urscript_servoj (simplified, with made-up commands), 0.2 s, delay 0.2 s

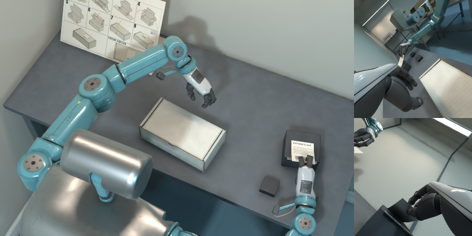R joints 13 41 6 91 -42 22 86, 606 -394 916, 84 28 -47, 44 15 88, 0, tips 15 44 124, 24 53 124, 2 53 126. L joints 100 5 -73 42 107 -80 -57, 611 0 979, 0 0 -100, 5 100 0, 30, tips 15 -25 124, 21 -70 126, 4 -70 125. Torso joints 232. Base. Camera -263 -436 2454, 45 27 -85, 50 -87 -1
right: servoj([0.2225, 0.7114, 0.1113, 1.5943, -0.7348, 0.3881, 1.4953])
right: rq_move(255)
right: set_thumb([0.015, 0.044, 0.124])
right: set_index([0.024, 0.053, 0.124])
right: set_middle([0.002, 0.053, 0.126])
left: servoj([1.7430, 0.0934, -1.2729, 0.7402, 1.8748, -1.3960, -0.9975])
left: rq_move(175)
left: set_thumb([0.015, -0.025, 0.124])
left: set_index([0.021, -0.070, 0.126])
left: set_middle([0.004, -0.070, 0.125])
set_torso([0.232])
set_base([0.000, 0.000, 0.0000])

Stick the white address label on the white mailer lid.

right: servoj([0.1757, 0.8608, 0.1028, 1.7338, -0.7007, 0.2607, 1.6156])
right: set_thumb([0.019, 0.071, 0.110])
right: set_index([0.019, 0.036, 0.116])
right: set_middle([0.004, 0.042, 0.120])
left: servoj([1.7429, 0.0923, -1.2731, 0.7376, 1.8748, -1.3963, -0.9988])
left: set_thumb([0.015, -0.024, 0.124])
left: set_index([0.021, -0.069, 0.126])
set_base([0.000, 0.000, 0.0005])
